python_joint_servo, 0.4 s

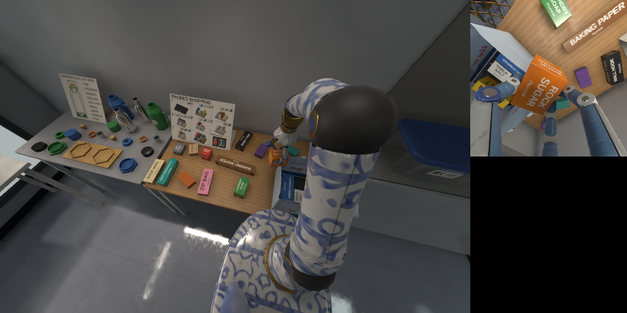R joints -28 21 -20 110 9 49 -15, 475 84 264, 1 0 -100, 95 31 1, 47, tips 0 -54 150, 14 15 150, -15 15 151. Torso joints 574. Base. Camera 9 170 846, 55 14 -83, 26 -97 0
arm.servo_j([-0.494, 0.369, -0.352, 1.925, 0.163, 0.861, -0.254])
arm.gripper.move(0.047)
arm.move_thumb(0.000, -0.054, 0.150)
arm.move_index(0.014, 0.015, 0.150)
arm.move_middle(-0.015, 0.015, 0.151)
torso.move(0.574)
base.move(0.000, 0.000, 0.000)

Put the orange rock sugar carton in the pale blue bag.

arm.servo_j([-0.289, 0.320, -0.275, 1.986, 0.118, 0.843, -0.865])
arm.gripper.move(0.032)
arm.move_thumb(0.000, -0.033, 0.148)
arm.move_index(0.009, 0.003, 0.146)
arm.move_middle(-0.010, 0.003, 0.148)
